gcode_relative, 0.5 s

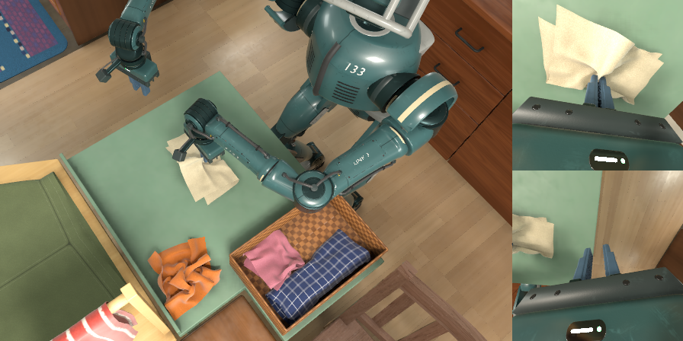R 488 -307 111, 0 0 -100, 34 -94 0, 20. L 448 -76 37, 0 0 -100, 1 -100 0, 3. Base. Camera 734 437 1212, -28 -31 -91, -79 61 4

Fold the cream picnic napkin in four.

T2 G91 G1 X4.2 Y3.5 Z50.6 A0.0 B0.0 C0.0 S0.0
